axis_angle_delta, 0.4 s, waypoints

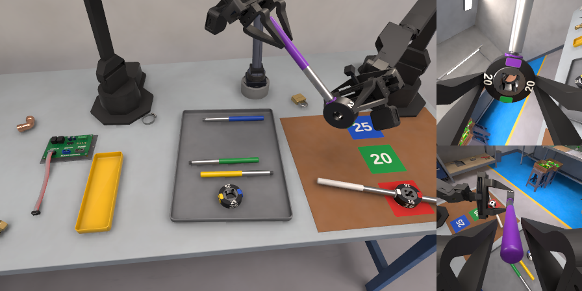R 338 -10 378, 51 61 -60, 81 -57 11, 33. L 432 105 274, 75 -66 1, -45 -51 -73, 59. Camera 839 -132 647, -67 -1 -75, 2 100 -2

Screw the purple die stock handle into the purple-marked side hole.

right position: 0.1 0.0 0.1; rotation: 0.40 -0.39 -0.83 0.1; gripper: 2.0
left position: 0.0 0.0 0.0; rotation: -0.71 0.23 0.67 0.7; gripper: 4.9
